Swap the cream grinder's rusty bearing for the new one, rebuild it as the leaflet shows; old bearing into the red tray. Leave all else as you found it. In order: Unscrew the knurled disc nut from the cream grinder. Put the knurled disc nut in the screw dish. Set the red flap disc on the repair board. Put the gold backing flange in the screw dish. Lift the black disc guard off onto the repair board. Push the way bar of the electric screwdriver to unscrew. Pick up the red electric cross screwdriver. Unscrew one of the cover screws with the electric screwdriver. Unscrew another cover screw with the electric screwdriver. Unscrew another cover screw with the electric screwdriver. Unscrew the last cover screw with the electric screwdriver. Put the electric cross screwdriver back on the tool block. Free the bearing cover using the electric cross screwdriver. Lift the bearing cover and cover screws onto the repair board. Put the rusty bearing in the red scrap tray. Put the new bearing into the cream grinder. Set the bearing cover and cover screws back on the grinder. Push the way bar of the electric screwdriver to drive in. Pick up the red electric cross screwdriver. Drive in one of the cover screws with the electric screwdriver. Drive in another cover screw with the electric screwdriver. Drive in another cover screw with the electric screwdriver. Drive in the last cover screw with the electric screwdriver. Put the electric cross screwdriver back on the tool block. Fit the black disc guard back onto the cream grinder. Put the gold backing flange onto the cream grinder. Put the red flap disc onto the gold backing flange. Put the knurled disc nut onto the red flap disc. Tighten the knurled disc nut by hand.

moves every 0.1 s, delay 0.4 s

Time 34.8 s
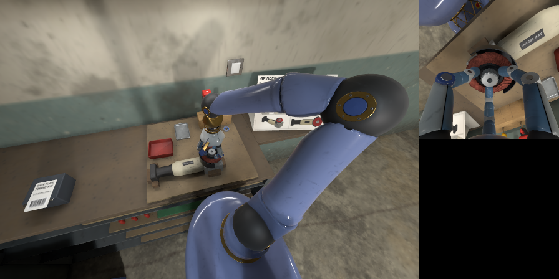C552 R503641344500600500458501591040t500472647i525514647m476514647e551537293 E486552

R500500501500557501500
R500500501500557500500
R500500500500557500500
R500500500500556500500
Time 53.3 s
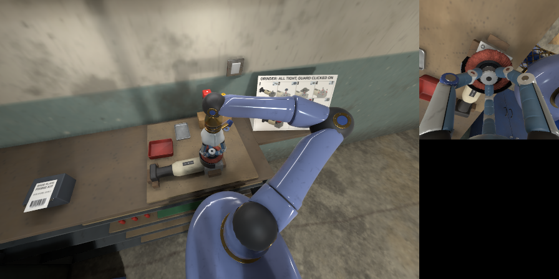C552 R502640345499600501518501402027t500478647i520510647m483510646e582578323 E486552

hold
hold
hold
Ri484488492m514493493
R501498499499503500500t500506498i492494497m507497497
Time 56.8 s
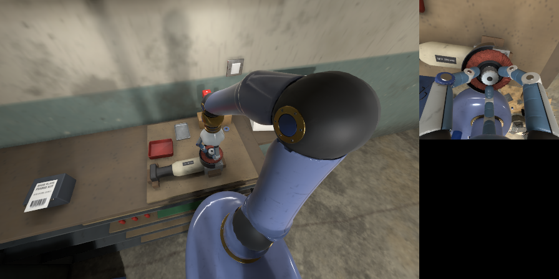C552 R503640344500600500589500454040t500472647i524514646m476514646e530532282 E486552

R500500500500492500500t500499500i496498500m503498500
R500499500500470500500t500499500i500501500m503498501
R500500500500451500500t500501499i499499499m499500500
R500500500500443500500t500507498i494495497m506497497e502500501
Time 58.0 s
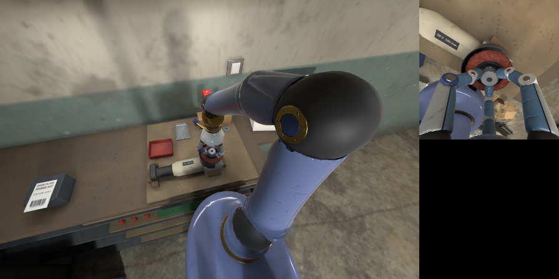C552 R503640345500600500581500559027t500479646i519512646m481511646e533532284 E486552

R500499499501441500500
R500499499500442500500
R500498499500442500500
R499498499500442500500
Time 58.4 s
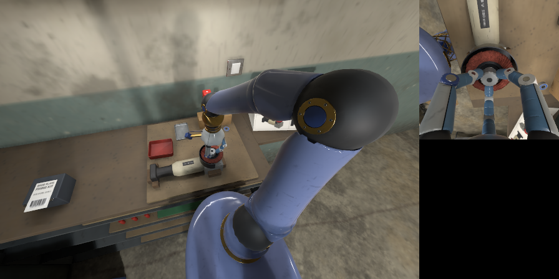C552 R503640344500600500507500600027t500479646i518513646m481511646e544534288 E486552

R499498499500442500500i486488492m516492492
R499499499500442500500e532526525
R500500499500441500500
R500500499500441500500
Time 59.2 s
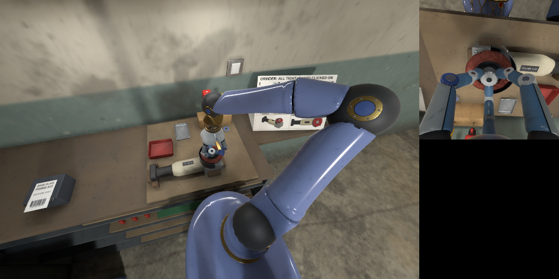C552 R503640345500600500401500488027t500479646i518511646m481511646e571553307 E486552

R500500498501442499500
R500500499500441500500
R500499499500445500500e505528517
R500498499500466499500
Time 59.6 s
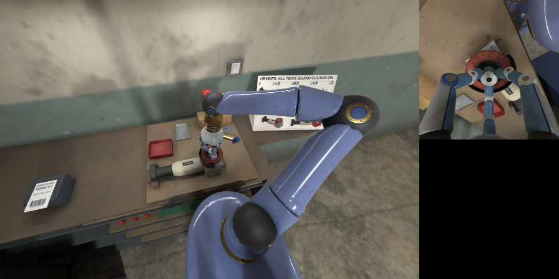C552 R503639345500600501445500416027t500478646i518511646m481511646e579566316 E486552

R500497499500488499500
R499497498t500511495i486492493m512493494
Rt500509496i488493494m510494495
Ri489494495m509494496
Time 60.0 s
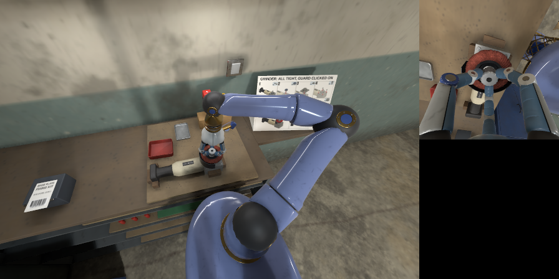C552 R503639345500600500515500401027t500479646i519511646m481511646e581577322 E486552

hold
R500498500
R500493500
R500487501500503500500
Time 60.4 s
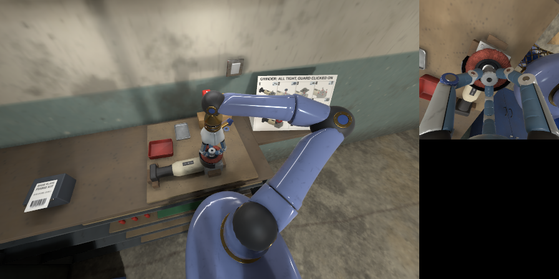C552 R503639344500600500517500401028t500478646i519512646m481511646e581577323 E486552

R497483504500511500500
R493483509499521500500t500510496i487492494m512494495e489485498
R483494522499530500500t500511496i486491493m513493494e479485507
R474507534500536500500t500513495i484490492m515492493e468486515
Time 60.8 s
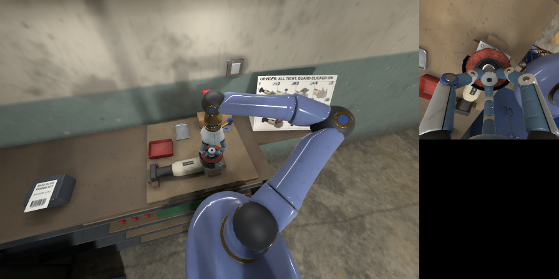C552 R503636345500600500515500401028t500479646i518512646m481511646e581575322 E486552

R468514540500539500500e462490520
R467516541500539500500e460495522
R467517542501539500500e459499522
R467518543501539500500e459505522
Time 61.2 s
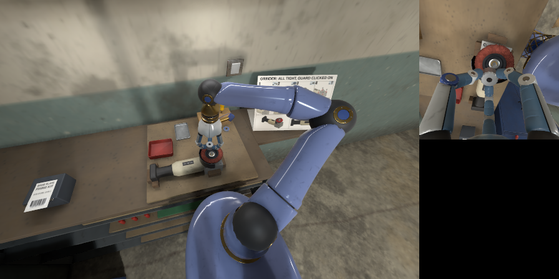C552 R497632352500600499481499402028t500479646i518512646m481511646e572569325 E486552

R467518543501539501500e459509522
R467518542501539501500e458512520
R467518542501539500500e457516518
R467518541501539500500e456521517
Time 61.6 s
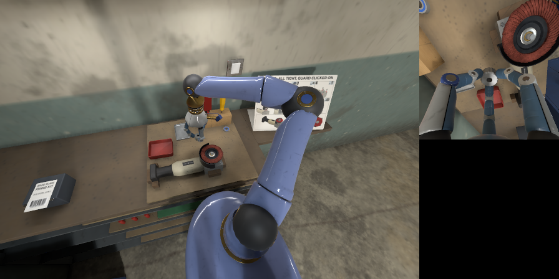C552 R484640369501600499430500429027t500479646i518512646m481511646e553569335 E486552

R471522538502539500500
R476526531502537500500
R485529519501527500500
R494529508501517501500
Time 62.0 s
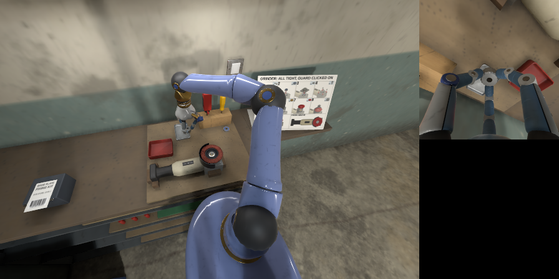C552 R470647388500600498402500479027t500479646i518512646m481511646e534576344 E486552

R499524502
R500516500501502500500
R500508499
hold
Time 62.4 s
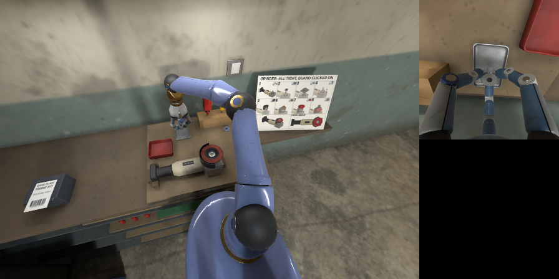C552 R461660399500600499404500528027t500479646i518512646m481511646e524585348 E486552

hold
hold
hold
R500500500t500506497i491495496m507496497
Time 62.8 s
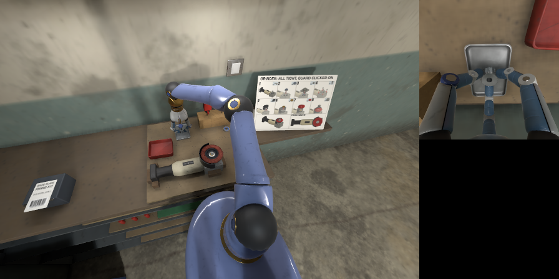C552 R461665399500600500404500530027t500479646i518512646m481511646e524587349 E486552

Rt500499500i499500500m501500500
R500499500i501500500m499500500
Rt500499500i501501500m499501500
Rt500499500i502501500m498501500
Rt500498500m498501500
Rt500495500i504501500m496502500
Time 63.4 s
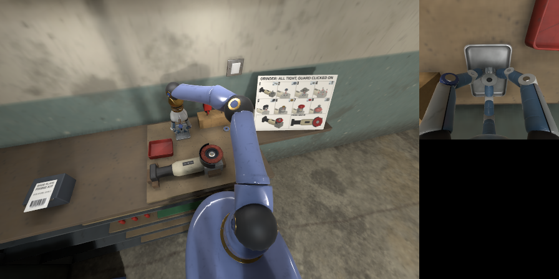C552 R461665399500600500404500529030t500477647i520513647m480512647e524587349 E486552

Rm497502500
hold
hold
hold
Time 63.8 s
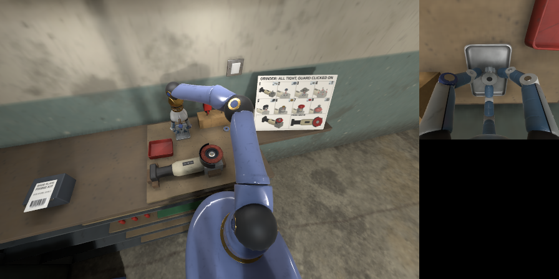C552 R461665399500600500404500529036t500475647i522514647m477513647e524587349 E486552

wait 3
R500494500
R500486500
R501479499500499500500t500497500i502501500m498501500
R503477497500498500500
R506478494500496500500t500495500i504502500m496502500
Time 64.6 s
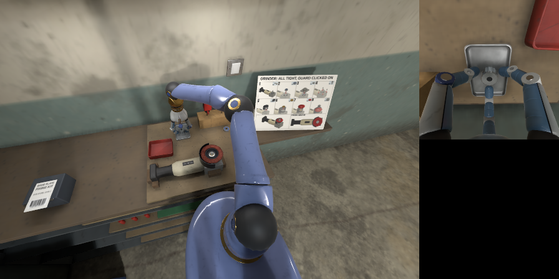C552 R461664399500600500404500529041t500472647i524514647m475514647e524586349 E486552

R510481490500495500500t500497500
R515485487500496500500t500496500i504502500m496502500
R518489483500496500500t500497500i504502500m496502500
R519490482499495500500t500496500i504502500m496503500
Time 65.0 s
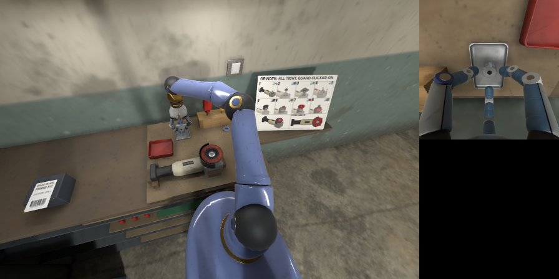C552 R462656398500600500404500527045t500469647i526515647m474515647e526581347 E486552

R519490482499495500500t500496500i504502500m496502500
R519491481499496500500t500496500i504502500m496502500
R519491481499496500500t500496500i504502500m496502500
R519490482500496499500t500496500i504502500m497502500
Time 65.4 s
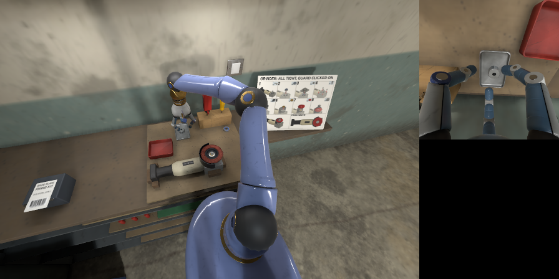C552 R469649391500600501402500519056t500464647i531518647m469518647e535574343 E486552

R519490481499495499500t500496500i504503500m496502500
R519491481499495500500t500496500i504502500m496502500
R520491482499496500500t500495500i504503500m496503500
R520491482499496500500t500496500i504502500m496502500
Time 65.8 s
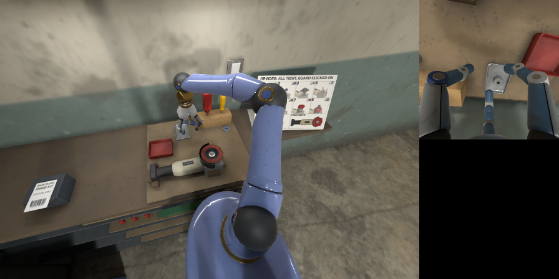C552 R477646384499600501401499514065t500459647i535520647m465520647e544568338 E486552

R519490481499495500500t500495500i504503500m496503500
R519491481500495499500t500496500i504502500m496502500
R519491482500496499500t500495500i504503500m496503500e515487481
R518491482499496500500t500496500i504502500m496502500e515489480
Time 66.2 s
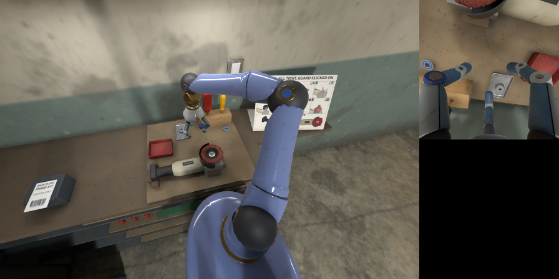C552 R485642376500600501400500507075t500454647i539523647m461523647e553563331 E486552

R519490482499495500500t500495500i505502500m495503500e517492480
R520490482499495500500t500496500i504502500
R519491481499496499500t500495500i504503500m496503500
R519491481499496499500t500496500i504503500m496502500
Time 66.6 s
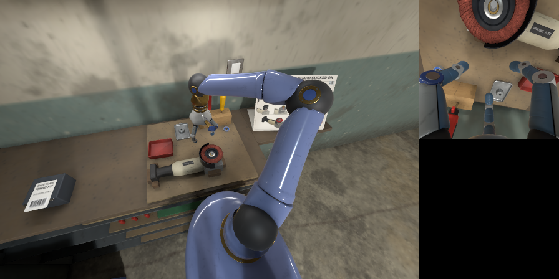C552 R494637366500600501400500500087t500448647i544526647m456526647e561558322 E486552

R519491482499495500500t500495500i504503500m496502500
R519492483499495500500t500496500i504502500m496502500
R518493483500496500500t500496500i504502500m496503500
R516497484500496500500t500497500m496502500
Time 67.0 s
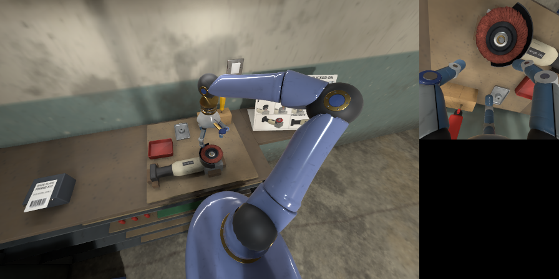C552 R501633359500600501400500494097t500443647i549528647m451528647e568555313 E486552

R513502487499496499500t500495500i504502500m496503500
R510508490499496499500
R507513493499495500500t500495500i505503500m496502500
R505517495499496500500e508508504
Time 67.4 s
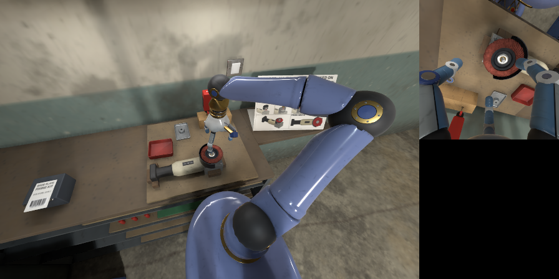C552 R510630351499600501401499486109t500438647i554531647m446531647e576554304 E486552

R503522498500497500500t500497500i504502500m496502500e505508507
R501522500500498500500
R500518499
R500511500i500500499
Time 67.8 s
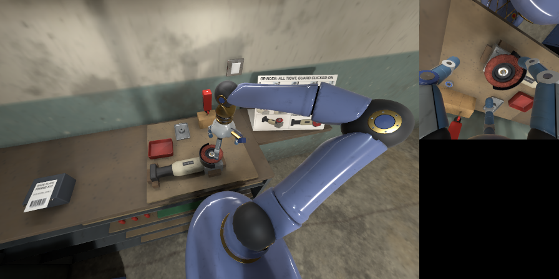C552 R513634347500600500402500480118t500433647i558533647m442533647e580557303 E486552

R500505500
hold
hold
Rt500505500i495497500m503498500
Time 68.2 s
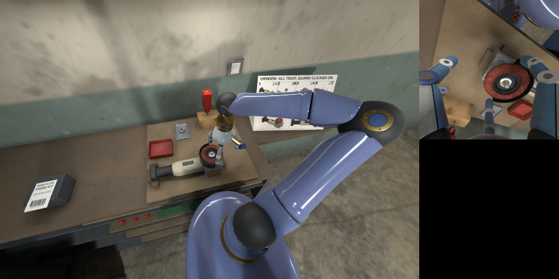C552 R514643347500600500403500478124t500430647i560535647m440535647e580559305 E486552

hold
Ri495497500
Rt500502499i495497500m503498499
Rt500502500i495497500m503498500
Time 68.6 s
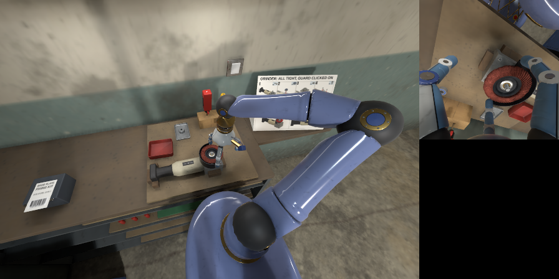C552 R514644347500600500403500478121t500431647i559534646m440535647e580559305 E486552

Rt500502500i495497500m504498500
Rt500503500i495497500m504498500
Rt500503500i499500500m500501500
Rt500504500m500501500
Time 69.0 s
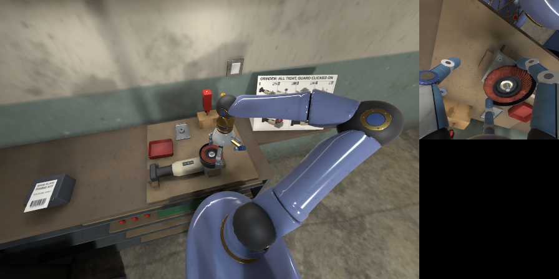C552 R514644347500600500403500478110t500436646i553530646m444532647e580559305 E486552

hold
Rt500503500
Rt500503500
hold
